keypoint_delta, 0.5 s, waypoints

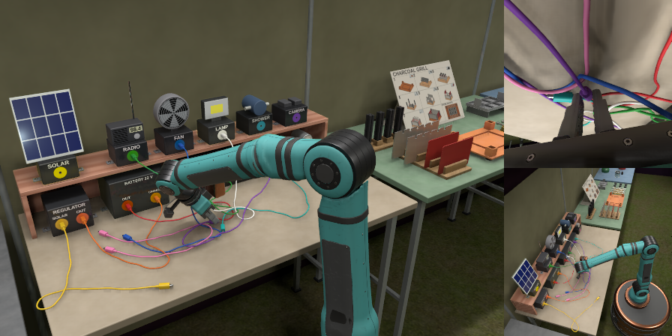R -131 791 1230, 44 83 33, -59 -1 80, 14. Base. Camera 819, 0 45 89, 100 1 0

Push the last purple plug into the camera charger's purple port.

R617377532485497533496497506 B500500500
